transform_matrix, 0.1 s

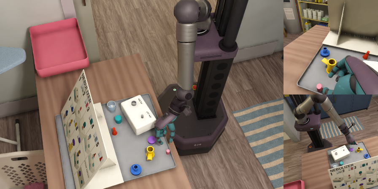R 306 538 73, -6 51 -86, 99 12 0, 15, tips 15 26 124, 15 68 125, 6 43 75, -10 40 66, -22 39 59. Base. Camera 488 1184 1345, -7 -58 -81, -99 13 -1
matrix: -0.102 0.993 -0.062 0.306 0.854 0.120 0.507 0.538 0.511 -0.002 -0.860 0.073; gripper: 0.015; thumb: 0.015 0.026 0.124; index: 0.015 0.068 0.125; middle: 0.006 0.043 0.075; ring: -0.010 0.040 0.066; little: -0.022 0.039 0.059
base: 0.000 0.000 0.000

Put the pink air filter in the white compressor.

matrix: -0.103 0.993 -0.063 0.303 0.854 0.121 0.506 0.552 0.510 -0.002 -0.860 0.048; thumb: 0.015 0.026 0.125; ring: -0.010 0.040 0.067; little: -0.022 0.038 0.060
